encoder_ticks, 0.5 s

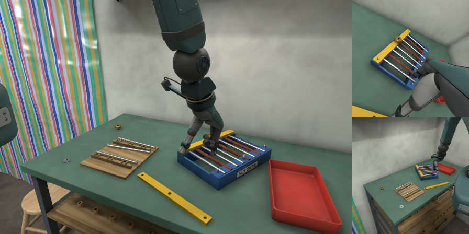R joints 49 45 115 -1 4, 382 -350 110, -15 24 -96, 58 -76 -28, 68, tips 15 -12 123, 13 98 126, 6 44 74. Torso joints 765. Base. Camera -112 -331 393, 93 8 -36, 9 -100 0
2610,2562,3353,2042,2091,68,15,-12,123,13,98,126,6,44,74,765,0,0,2048

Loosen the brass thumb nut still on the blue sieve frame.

2577,2592,3330,1897,2321,72,15,-11,124,15,105,124,6,44,74,765,0,0,2048
